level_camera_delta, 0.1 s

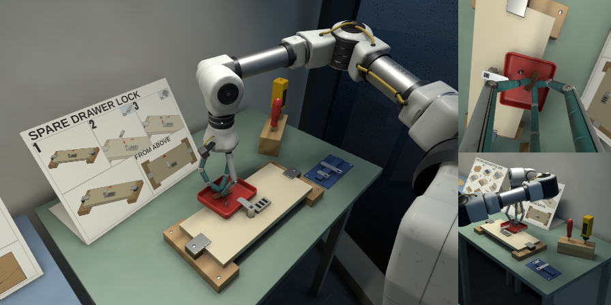R -7 553 598, 0 100 -1, -55 1 84, 6, tips 0 -16 199, 3 4 199, -6 4 199. Base. Camera 625, 2 58 81, 100 -3 0

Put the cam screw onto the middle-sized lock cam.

R499504500500497501494t500506498i493494496m506495497 B500500500
